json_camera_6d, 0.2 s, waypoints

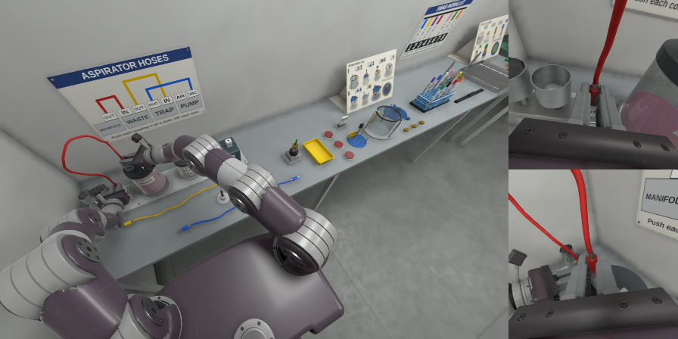R -515 -36 784, -95 12 28, 6 -83 56, 15. L -604 78 860, -42 -49 76, 89 -36 26, 15. Base. Camera 866, 0 -57 -82
{"right": {"position": [-0.515, -0.036, 0.784], "rotation": [-0.298, -0.551, -0.779, 0.063, -0.826, 0.560], "gripper": 0.015}, "left": {"position": [-0.604, 0.078, 0.860], "rotation": [-0.148, -0.791, -0.594, 0.893, -0.364, 0.263], "gripper": 0.015}, "base": [0.000, 0.000, 0.000]}

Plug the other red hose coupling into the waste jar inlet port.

{"right": {"position": [-0.514, -0.035, 0.786], "rotation": [-0.326, -0.552, -0.767, 0.061, -0.822, 0.566], "gripper": 0.000}, "left": {"position": [-0.605, 0.080, 0.862], "rotation": [-0.164, -0.819, -0.549, 0.894, -0.359, 0.268], "gripper": 0.000}, "base": [0.000, 0.000, 0.000]}
